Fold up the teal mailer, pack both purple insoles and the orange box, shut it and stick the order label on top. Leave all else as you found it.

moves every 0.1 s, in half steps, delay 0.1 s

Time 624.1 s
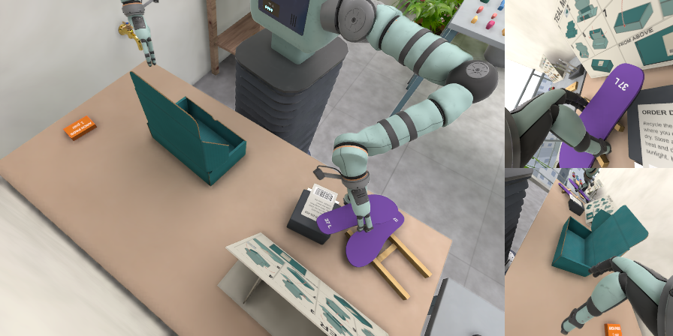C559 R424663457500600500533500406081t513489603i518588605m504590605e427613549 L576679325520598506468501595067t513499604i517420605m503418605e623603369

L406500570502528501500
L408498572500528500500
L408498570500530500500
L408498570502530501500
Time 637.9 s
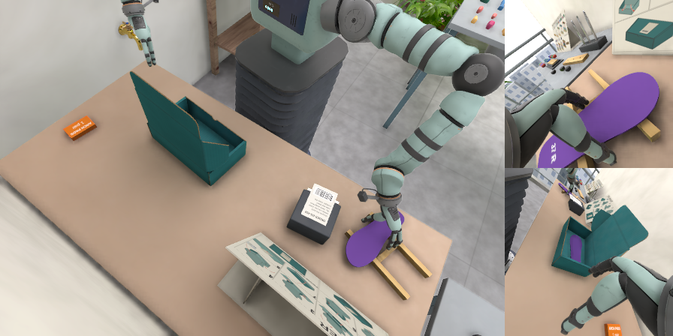C559 R424663457500600500533500406081t513489603i518588605m504590605e427613549 L605704319483598487439500579080t513510603i518411604m504410605e627601373

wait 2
Lt500499501i500501501m500501500
Lt500490501i500509501m500505500
Li500509501
Lt500492501i500506500m500505500
Lt500499500i500502500m500505500
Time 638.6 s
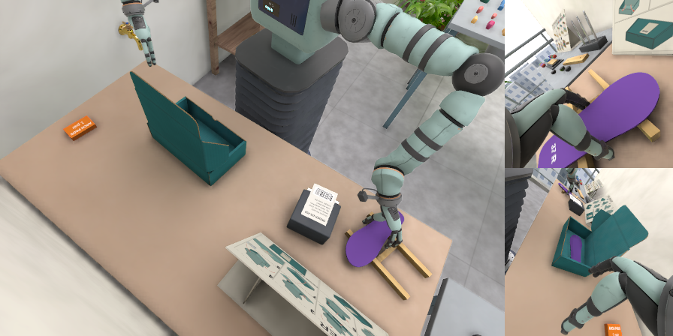C559 R424663457500600500533500406081t513489603i518588605m504590605e427613549 L605704319483598487439500579078t513505604i518416605m504413605e627601373

Li500500501m500505500
Lm500505500
Lm500505500
Li500499500m500505500
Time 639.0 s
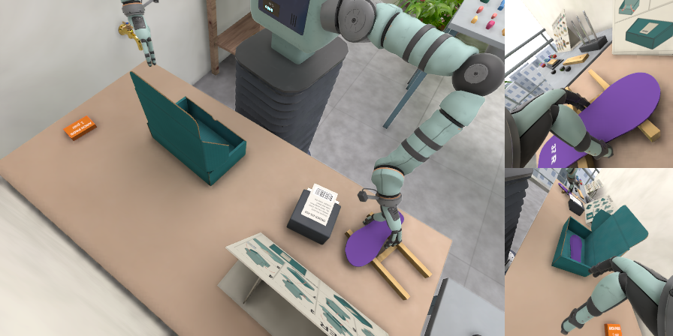C559 R424663457500600500533500406081t513489603i518588605m504590605e427613549 L605704319483598487439500579071t513503604i518418606m504419605e627601373

Lt500493501i500502500m500501500
Lt500485501i500506501m500502500
Lt500479501i500511501m500504500
Lm500506500
Li500511501m500508500
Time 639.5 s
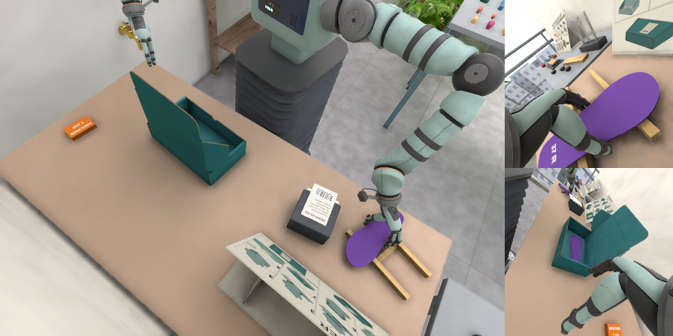C559 R424663457500600500533500406081t513489603i518588605m504590605e427613549 L605704319483598487439500579068t513500605i518418606m504420605e627601373

Lt500483500
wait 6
L500490502
L500476502
L500448502500506500500
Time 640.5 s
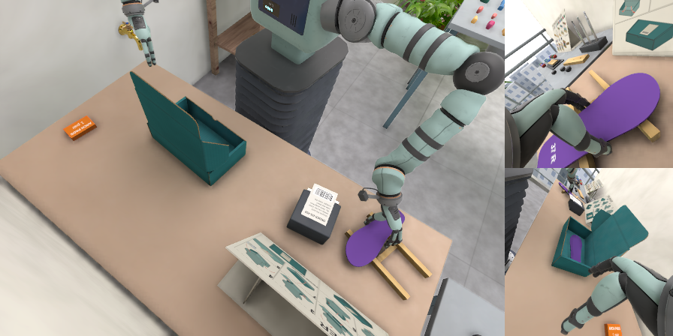C559 R424663457500600500533500406081t513489603i518588605m504590605e427613549 L605702319483598488439500579067t513500605i518419606m504420605e627600373

L499416502500514500500
L481406513500522500500
L451418528500530500500
L425442539500534500500
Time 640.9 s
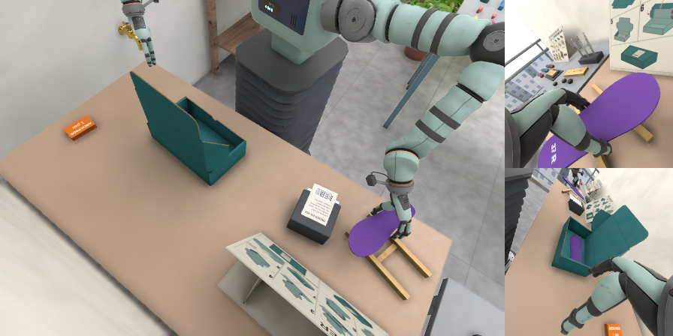C559 R424663457500600500533500406081t513489603i518588605m504590605e427613549 L602685321482598489450500586067t513500605i518419606m504420605e629587379

L409470549500534500500
L402490553500534500500
L398498554500536502500
L398498554500536502500
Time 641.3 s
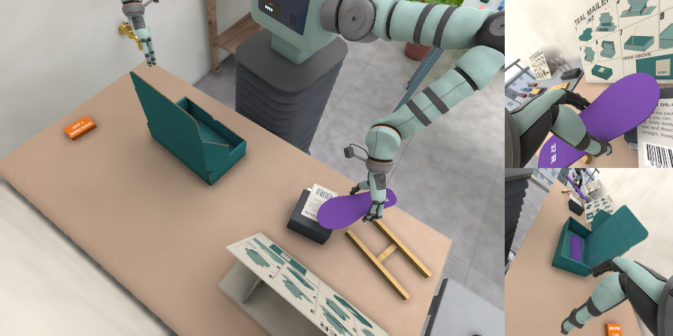C559 R424663457500600500533500406081t513489603i518588605m504590605e427613549 L582679332481598494474501596067t513500605i518419606m504420605e629582381

L398498556500534502500
L400498555500534502500
L398498556500534502500t502483500i499511501
L398498554500534500500e472548461
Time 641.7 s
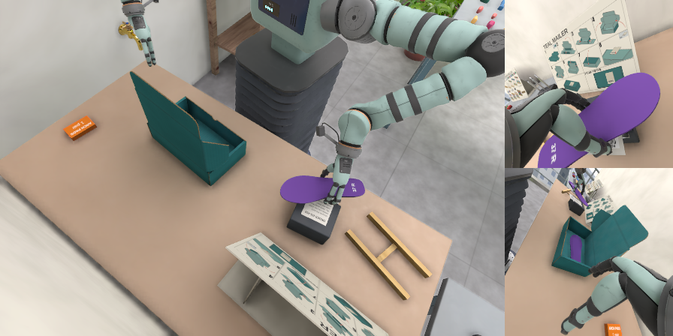C559 R424663457500600500533500406081t513489603i518588605m504590605e427613549 L559678344479598499500501600067t513500605i518419606m504420605e627589376

L400498553500534500500
L400496553500534502500
L400498555502534501500
L400498555500532500500
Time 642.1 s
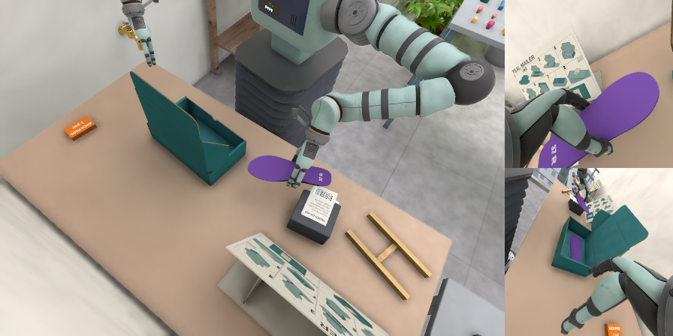C559 R424663457500600500533500406081t513489603i518588605m504590605e427613549 L537678357480598505525500597067t514500605i517419606m504421605e619601367

L401498557500530500500
L402498561500526502500t499482500
L404498562500522502500e407554473
L407498566500518502500e396548480
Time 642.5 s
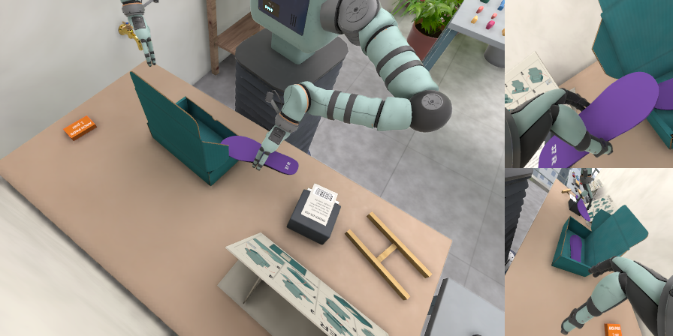C559 R424663457500600500533500405081t513489603i518588605m504590605e427613549 L518677368482598509544500590067t514500605i517419606m504421605e603615359

L407500568500512502500e388546488
L407500568500510502500
L410500569500510500500
L406504564500510500500
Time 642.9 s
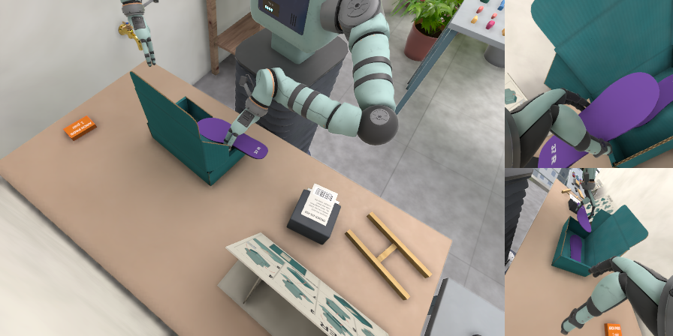C559 R424663457500600500533500405081t513489603i518588605m504590605e427613549 L494677385483598511554500584067t513500605i517419606m504421605e579625357

L402508553500514502500
L399518533500522502500e417514524
L397530507500530502500e435506522
L424524492500526502500
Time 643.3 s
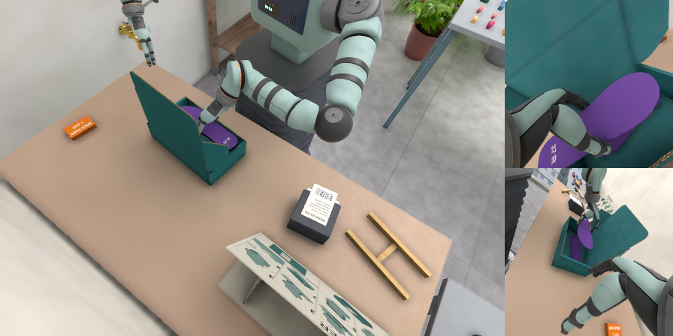C559 R424663457500600500533500405081t513489603i518588605m504590605e427613549 L472680394485598513565500576067t513500605i517419606m504421605e556631362

L468510493
hold
hold
hold
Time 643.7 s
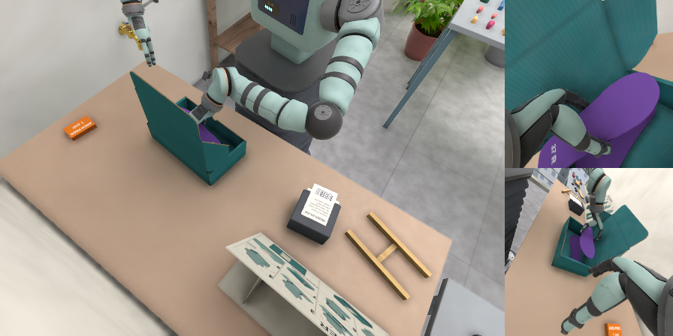C559 R424663457500600500533500406081t513489603i518588605m504590605e427613550 L464683394486598515571500570067t513500605i517419606m504421605e551632364

hold
hold
L503500497
L506500499
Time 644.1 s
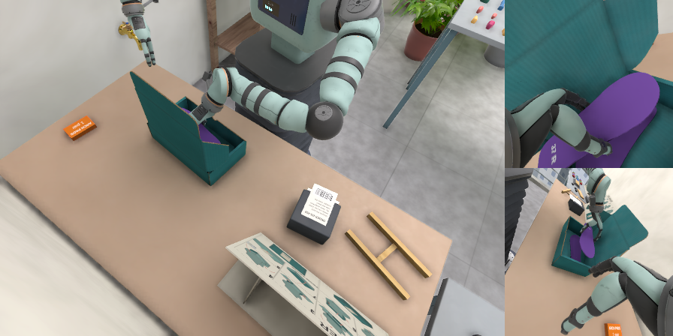C559 R424663457500600500533500405081t513489603i518588605m504590605e427613549 L465683393485598515571500570067t513500605i517419606m504421605e551632364

hold
hold
L500508500
L500542500500502500500
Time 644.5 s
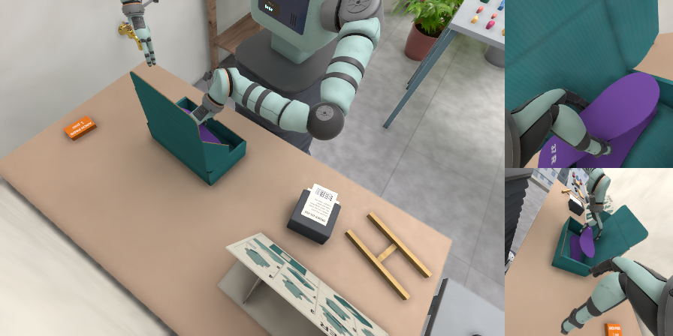C559 R424663457500600500533500405081t513489603i518588605m504590605e427613550 L465683393485598515571500570067t513500605i517419606m504421605e551632364

L500576500500504500500
L500590500
L502584500500502502500
L502560500e501528512
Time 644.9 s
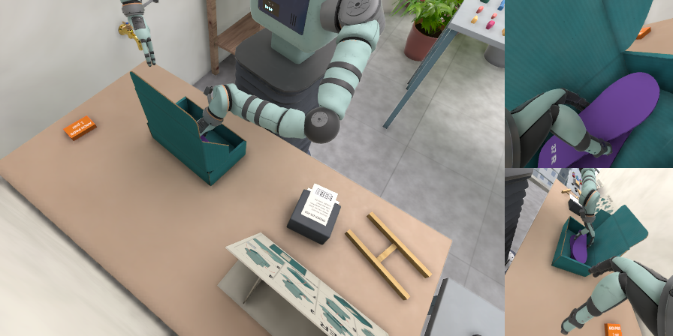C559 R424663457500600500533500405081t513489603i518588605m504590605e427613549 L464699393486598515572500569067t513500605i517419606m504421605e552640367

L502536501e498514507
L502518501
hold
hold
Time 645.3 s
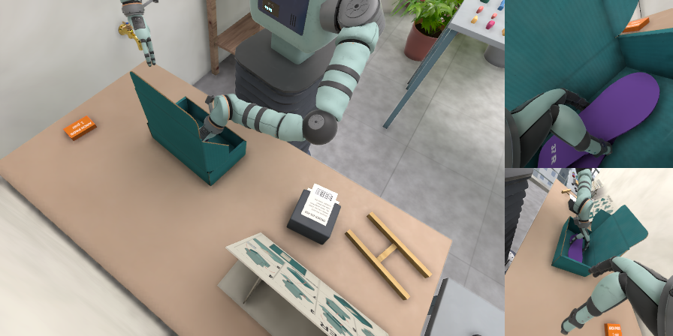C559 R424663457500600500533500406081t513489603i518588605m504590605e427613549 L464706393486598515573500569067t513500605i517419606m504421605e552644369

hold
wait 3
L502498501
Lt499483500i501511501
hold
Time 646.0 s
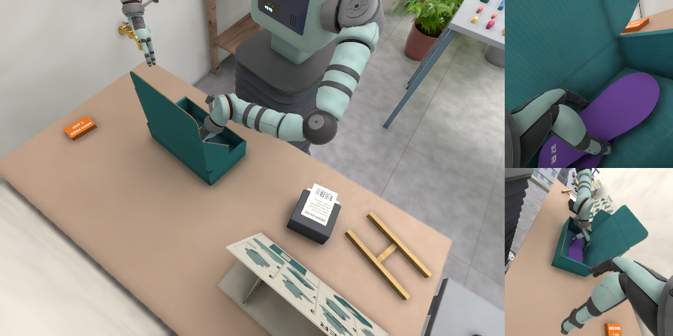C559 R424663457500600500533500406081t513489603i518588605m504590605e427613549 L465706393485598515573500569067t513500605i517419606m504421605e552644369

hold
R502498501 L500498500
Re498498500 L500496500e499504496
R502498501e498502500 Le498510490
